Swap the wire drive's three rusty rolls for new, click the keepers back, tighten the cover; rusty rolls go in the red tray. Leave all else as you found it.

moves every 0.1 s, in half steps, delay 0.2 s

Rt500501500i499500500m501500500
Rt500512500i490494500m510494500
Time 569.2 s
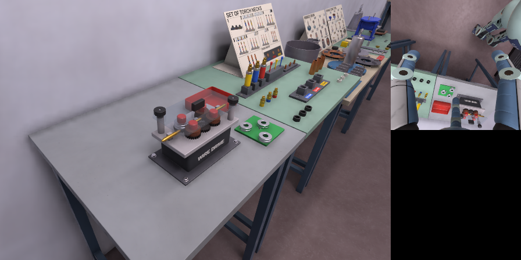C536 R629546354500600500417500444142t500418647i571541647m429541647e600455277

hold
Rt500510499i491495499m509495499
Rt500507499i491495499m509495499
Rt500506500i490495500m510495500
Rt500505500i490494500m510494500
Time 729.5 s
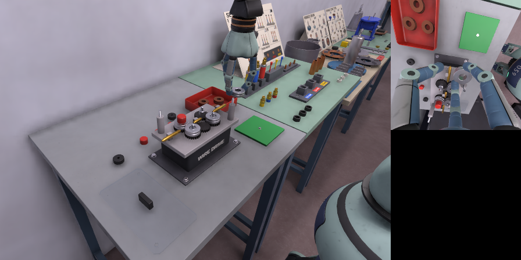C536 R528572407501600500550500413044t500465646i523511654m475512654e574460352

R434534472499490502500
R462538486499496502500
R487534496
R500520500
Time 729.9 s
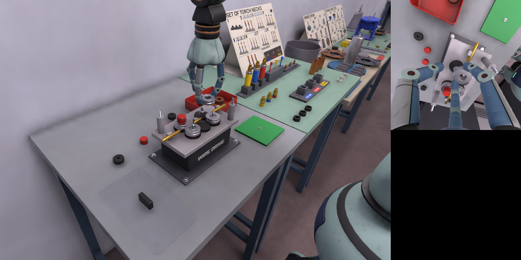C536 R507576399501600501564500423044t500465646i523511654m475512654e564464353

hold
R500500500
hold
hold
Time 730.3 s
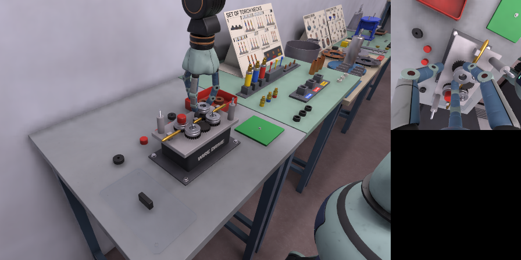C536 R506581398500600500564500424044t500465646i523511654m475512654e561466355

R498502504
R498502508
R499504506
R499508502
R500510500
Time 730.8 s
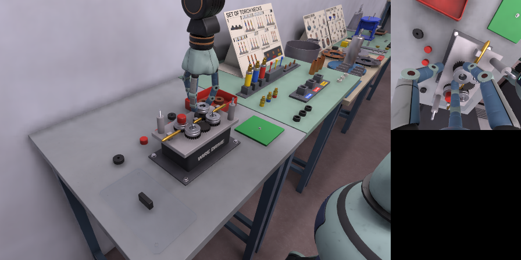C536 R505581399500600500564500424044t500465646i523511654m475512654e561466355

R500508500
R500508500
R500508500
R500508500
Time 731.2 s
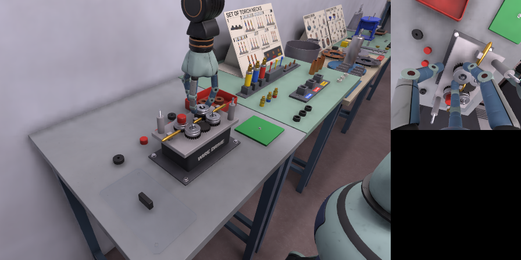C536 R505583399500600500564500423044t500465646i523511654m475512654e560467356

R500508500
hold
hold
hold
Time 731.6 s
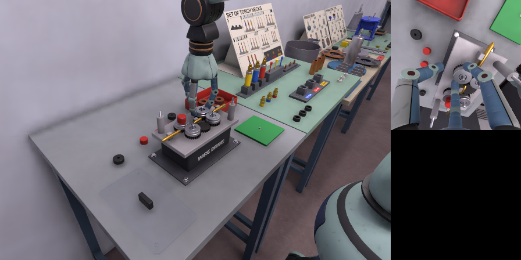C536 R505585399500600500564500423044t500465646i523511654m475512654e559468357

Ri508506498m492506498
Rm493507498
Ri507507498m493507498
Ri507505497m493505497
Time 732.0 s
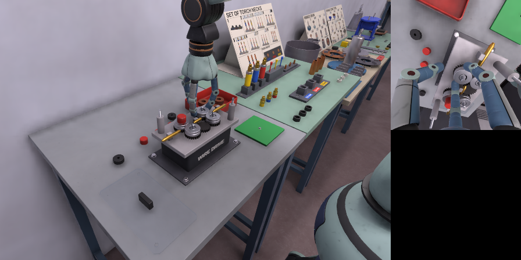C536 R505585399500600500564500423047t500465646i526513652m472514653e559468357

R500502500i504503497m496502497
Ri502501497m499500497
Ri500500498m502499497
Ri500500498
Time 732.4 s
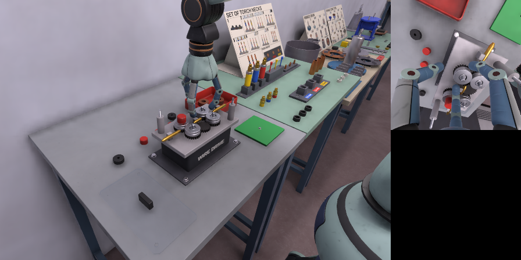C536 R505585399500600500564500423059t500465647i533519649m466520650e559468357

hold
Rm500500499
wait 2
R500480500t500505500i495497500m505497500
R496462503500508500500i490494500m510494500
R480468513500548500500t500505500
R461488525498590499500t500505500i495497500m505497500
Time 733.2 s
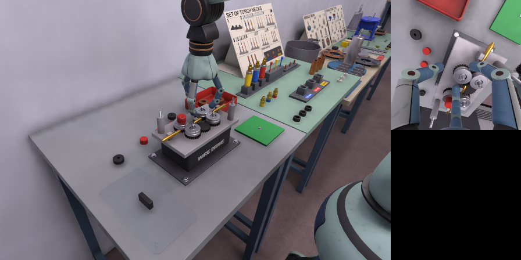C536 R505584399500600500564500423055t500466647i532518647m469518647e560467356

R437516538498608499500t500503500i496498499m504498499
R422540544500614500500t500512496i486492494m514492494
R429566541500612500500t500504499i495497498m505497498
R444586533499608502500t500499501i503502501m497502501
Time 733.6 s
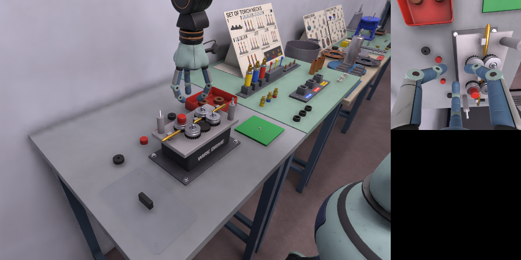C536 R497581404501600500512500401038t500473646i523513647m477513647e555471360

R465592521501584503500m492504503
R484578510502552501500i505503502
R495546502502526501500
R498514499
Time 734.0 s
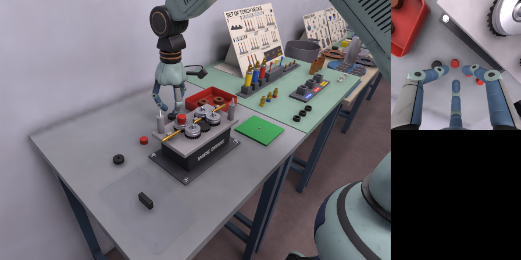C536 R485598412501600499440500420032t500475646i520512646m480512646e542486369

R500502500
hold
hold
hold
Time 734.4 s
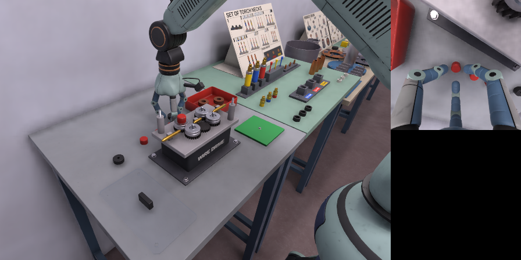C536 R484604412500600500431500428035t500474647i522513646m478513646e540490370

R500516500
R500532500
R498534499
R500526500
R500514500
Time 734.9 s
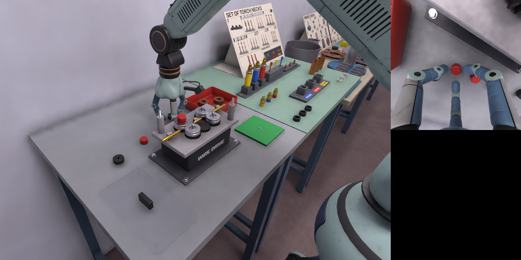C536 R484607412500600500431500427035t500474647i522513646m478513646e539491371

hold
hold
Rt500505500i496498500m504498500
R500502500
Rt500505500i496498500m504498500
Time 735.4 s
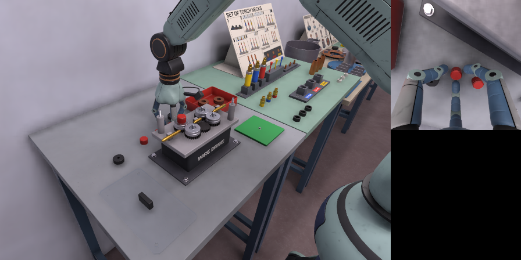C536 R484611412500600500431500427035t500474647i522513646m478513646e538493371

Rt500505500i496497500m504498500
Ri496497500m504498500
Rt500502499i498499499m502499499
Rt500506497i492495496m508495496
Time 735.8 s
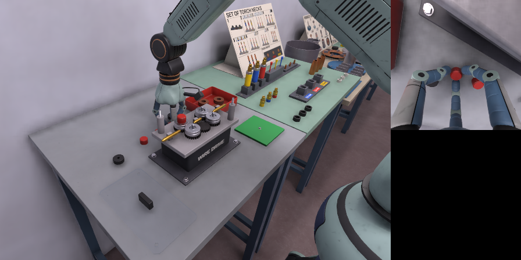C536 R484611412500600500431500427025t500481647i518511646m482510646e538493371

Rt500511494i486492492m514492492
Rt500513494i483490491m516490491
Ri484491491
R500496500
